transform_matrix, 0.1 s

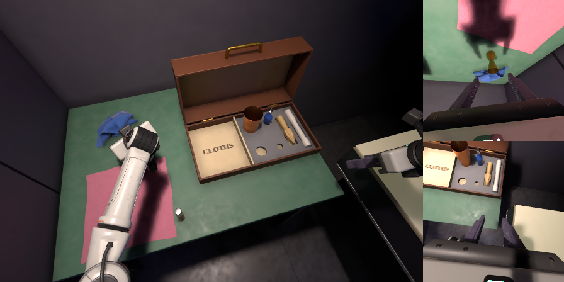R 518 -158 1021, 37 9 -93, 24 -97 0, 50. L 662 573 953, 49 50 -71, -71 71 1, 84. Base. Camera 253 280 1584, 53 -1 -85, -3 -100 -1
right matrix: 0.899 0.242 0.365 0.518 0.226 -0.970 0.087 -0.158 0.375 0.004 -0.927 1.021; gripper: 0.050
left matrix: -0.510 -0.705 0.493 0.662 -0.495 0.709 0.503 0.573 -0.704 0.012 -0.710 0.953; gripper: 0.084
base: 0.000 0.000 0.000

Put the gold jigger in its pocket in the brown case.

left matrix: -0.501 -0.705 0.501 0.668 -0.498 0.709 0.499 0.579 -0.707 0.001 -0.707 0.938
